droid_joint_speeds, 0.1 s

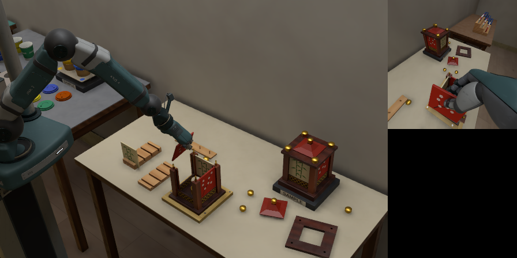R joints -44 37 107 9 61, 449 431 252, -29 46 -84, 93 -7 -36, 2, tips 16 38 125, 24 56 125, 7 55 125. Torso joints 753. Base. Camera 1328 -723 1361, -47 66 -59, 84 54 -7

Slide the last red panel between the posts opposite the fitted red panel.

[0.13, 0.16, -0.12, -0.04, 0.04, 1.00, 0.000, 0.000, 0.000, 0.000, 0.000, 0.000, 0.000, 0.000, 0.000, 0.000, 0.000, 0.000, 0.00]
